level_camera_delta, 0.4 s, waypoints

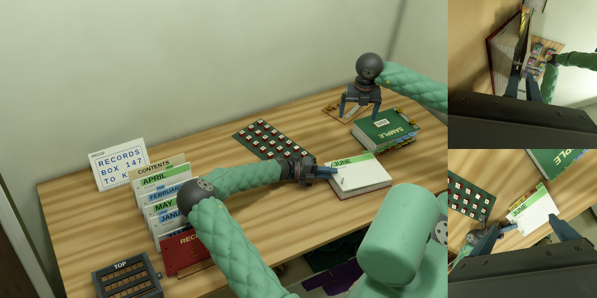R 468 1130 1330, 0 100 0, 100 0 -9, 102. L 398 1332 1236, 100 8 -1, 8 -100 3, 16. Base. Camera 1388, 0 70 72, 100 1 0

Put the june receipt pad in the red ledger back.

R500500500 L467494489500500500499 B500500500
